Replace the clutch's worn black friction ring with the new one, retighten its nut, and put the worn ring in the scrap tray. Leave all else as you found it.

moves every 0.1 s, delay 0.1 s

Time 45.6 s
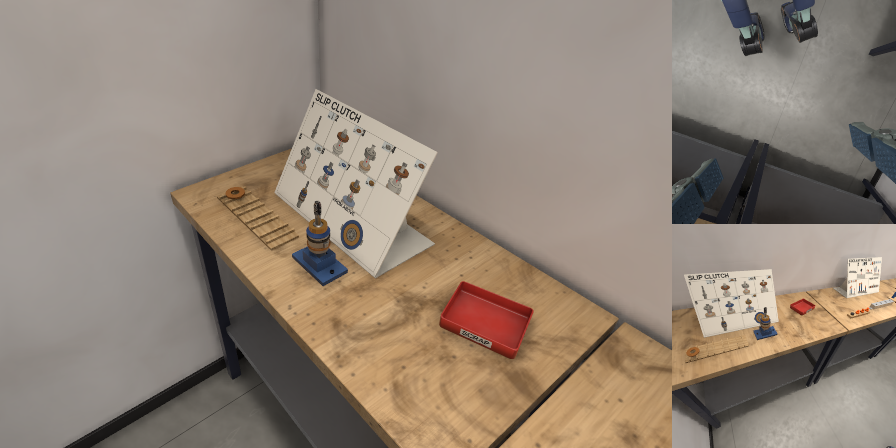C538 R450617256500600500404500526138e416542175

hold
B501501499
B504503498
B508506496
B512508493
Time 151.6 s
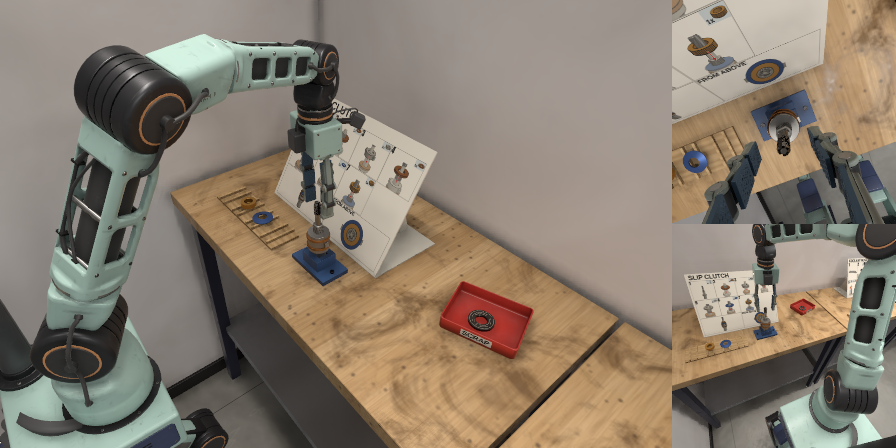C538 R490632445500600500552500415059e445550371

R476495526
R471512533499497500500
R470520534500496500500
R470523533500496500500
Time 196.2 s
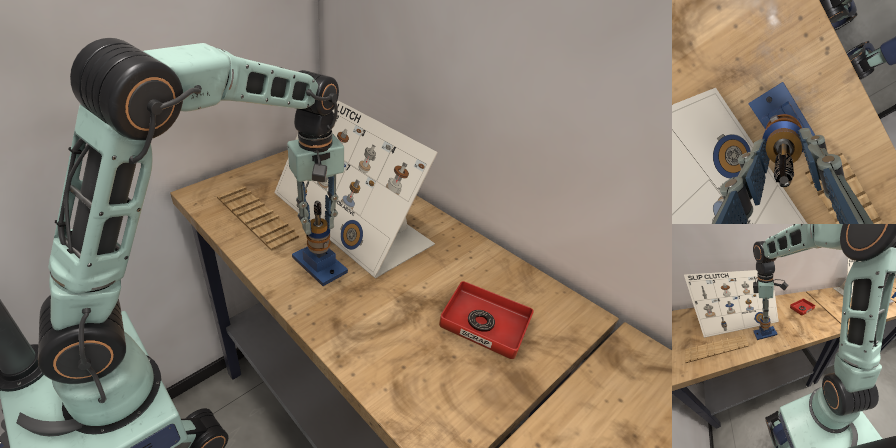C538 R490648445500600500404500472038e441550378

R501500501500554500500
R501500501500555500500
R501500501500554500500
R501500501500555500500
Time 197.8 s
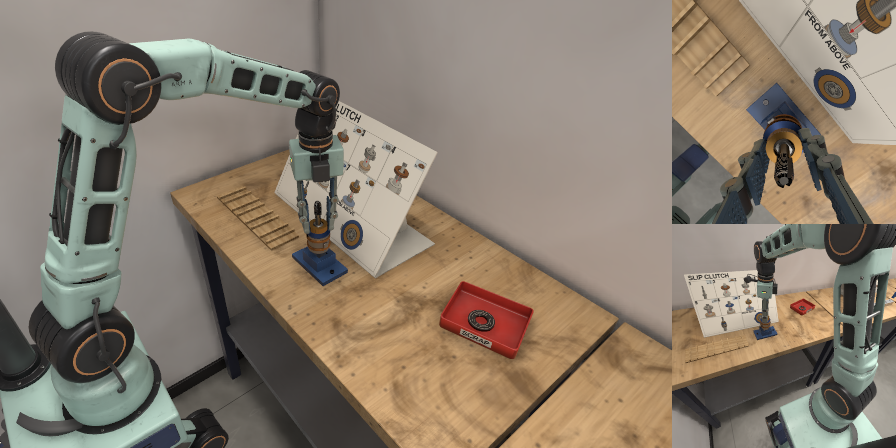C538 R490648445500600500599500513038e433549385

R501499500500552500500
R500499500500533500500
hold
hold
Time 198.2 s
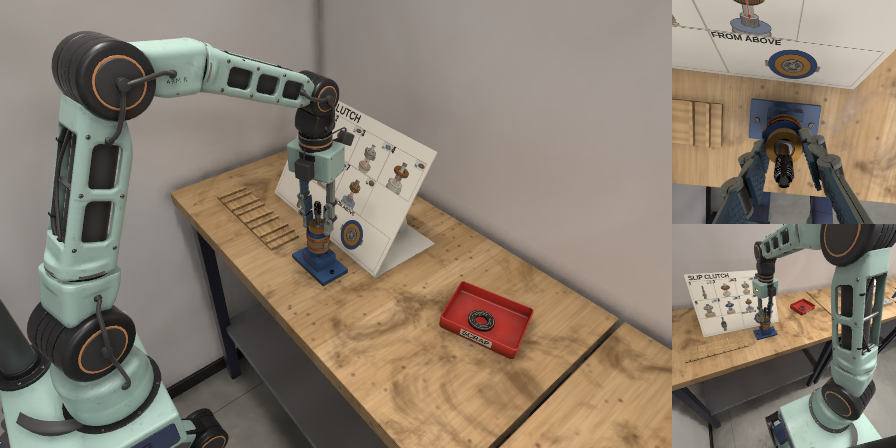C538 R490648445500600500585500447038e431549387

hold
R500500500500508500500
R500500500500515500500e492501509
R500500500500512500500
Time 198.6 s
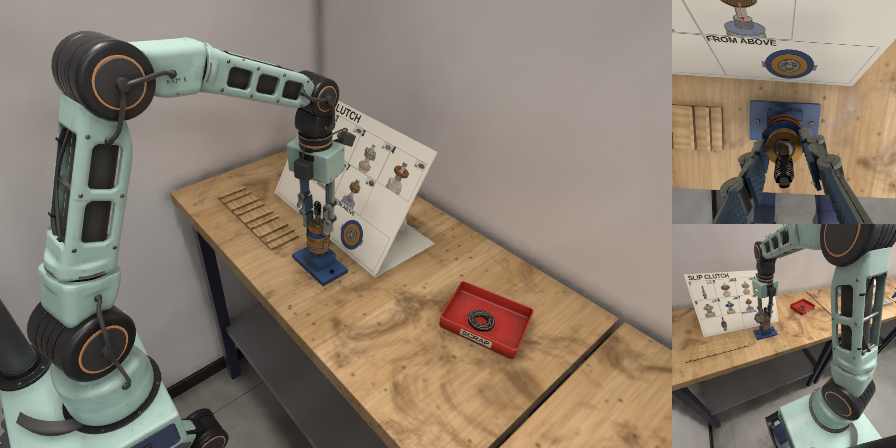C538 R490648445500600500582500443038e431549387

hold
R500500500500503500500
Re497501503
hold
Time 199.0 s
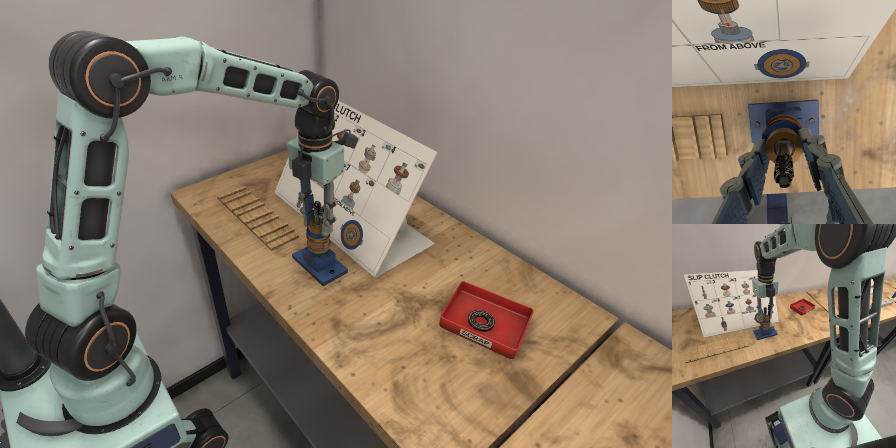C538 R490648445500600500577500436038e429549389

hold
R500500500500502500515
R500500500500502500513
hold
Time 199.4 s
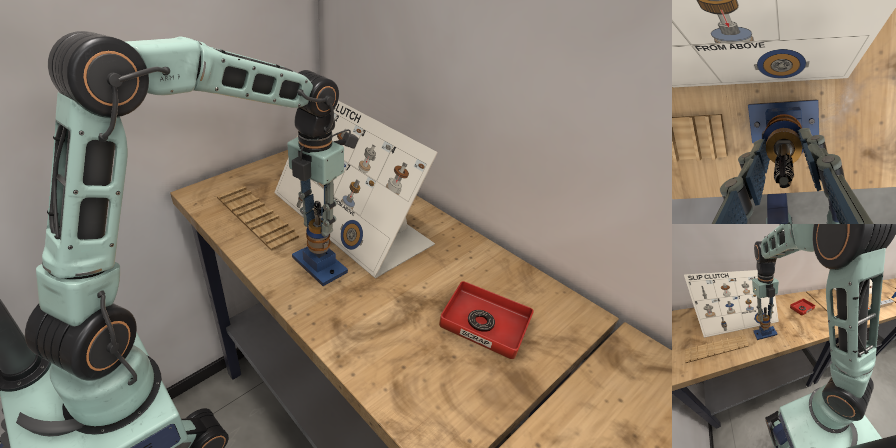C538 R490648445500600500576500435039e428550390

hold
R500500500500499500500
R500500500500483500500
R500500500500463500500
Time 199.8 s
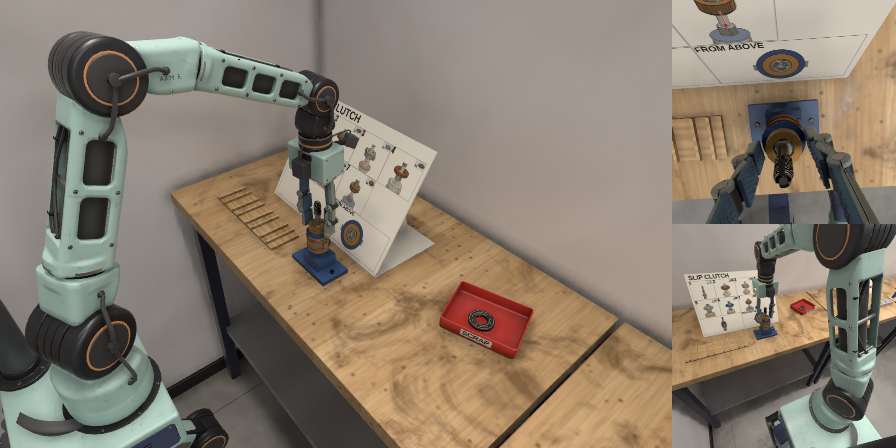C538 R490648445500600500576500435051e428549390

R501500500500452500500
R501500500500450500500
R500501500500449500500
R500500500500451500500
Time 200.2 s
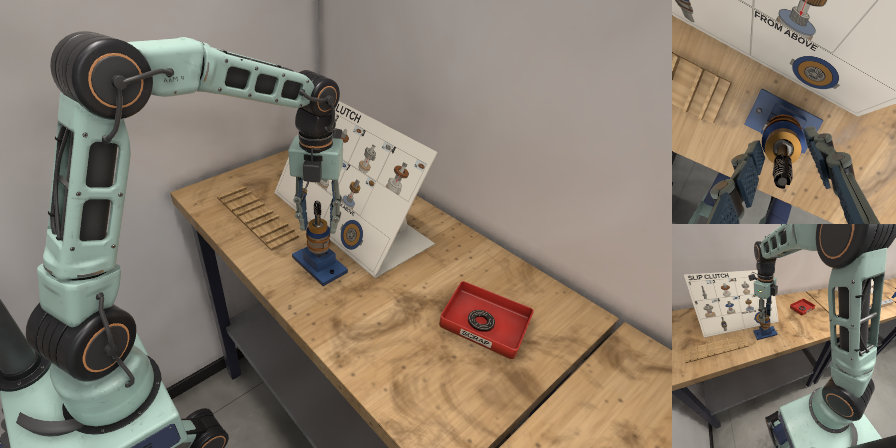C538 R490648445500600500600500494051e430549388

R500500500500466500500
R500500500500486500500
hold
R500500500500500500460
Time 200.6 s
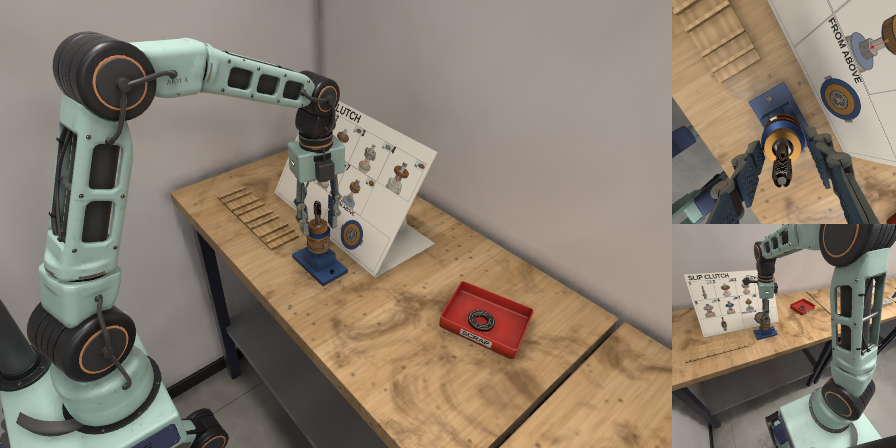C538 R490648445500600500591500542051e431549387

R500500500500500500460
R500500500500500500460
R500500501500501500460
hold
